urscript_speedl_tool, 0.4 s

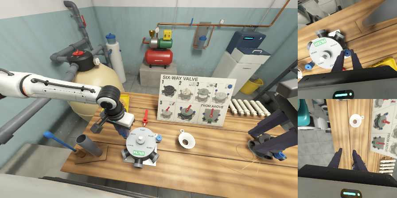R 335 307 120, 0 100 0, 34 0 94, 42. L -125 482 223, 0 100 0, -94 0 33, 26. Base. Head 9 46. Camera 586, 0 72 69, 100 0 0

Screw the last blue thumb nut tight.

speedl(in_tool([0.000, 0.000, 0.000, 0.00, 0.00, 0.00]), a=5) # right
rq_move(171) # right
speedl(in_tool([0.000, -0.002, 0.001, 0.01, -0.02, 1.51]), a=5) # left
rq_move(182) # left
set_base([0.000, 0.000, 0.000])
set_head([0.00, 0.00])
